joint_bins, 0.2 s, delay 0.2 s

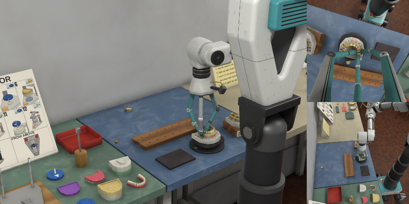R joints 51 45 -86 125 57 -87 3, 389 -123 62, -6 0 -100, 24 97 -1, 7, tips 0 -12 199, 13 7 199, -3 2 198. Torso joints 513. Base. Camera -753 878 869, 74 -52 -42, -58 -82 -1

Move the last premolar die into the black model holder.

128 128 128 128 128 128 128 0 128 128 128 128 128 128 128 128 128 128 128 128 128
